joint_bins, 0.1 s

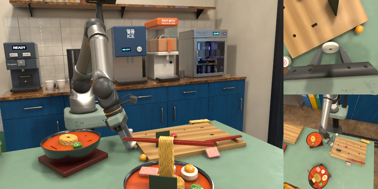R joints -16 38 -16 100 47 42 83, 606 113 888, 16 34 -93, 91 -41 0, 48. Torso joints 499. Base. Camera 1393 -101 1224, -93 32 -19, 33 94 -3

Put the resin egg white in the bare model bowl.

127 125 127 129 124 128 124 88 128 128 128 128
